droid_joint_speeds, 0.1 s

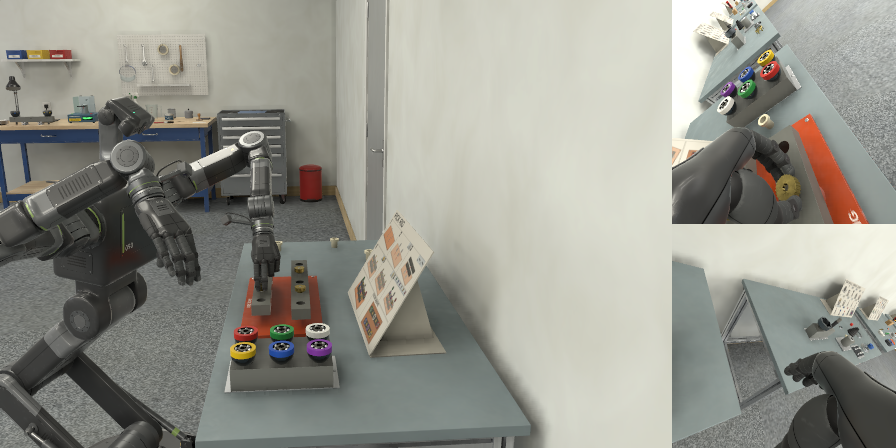R joints 134 71 -96 101 -103 96 -128, 473 -432 321, 0 1 -100, 88 -47 0, 96, tips 15 -12 123, 21 106 124, 4 106 125, -13 107 122, -28 104 102. L joints 126 42 -129 121 95 -28 9, 418 83 95, 0 1 -100, -44 90 1, 22, tips 16 -28 124, 23 -64 125, 6 -66 125, -10 -42 57, -22 -41 51. Torso joints 227. Base. Camera 1073 -1407 706, -27 93 -26, 96 28 -1

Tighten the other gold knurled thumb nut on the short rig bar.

[0.08, -0.02, 0.05, -0.04, 0.03, 0.07, -0.04, 0.00, 0.000, 0.000, 0.000, 0.000, 0.000, 0.000, 0.000, 0.000, 0.000, 0.000, 0.000, 0.000, 0.000, 0.000, 0.000, -0.63, 0.18, 0.94, -0.38, 0.92, -0.87, -1.82, 0.93, 0.000, 0.000, 0.000, 0.000, 0.000, 0.000, 0.000, 0.000, 0.000, 0.000, 0.000, 0.000, 0.000, 0.000, 0.000, -0.030, 0.000, 0.000, 0.00]
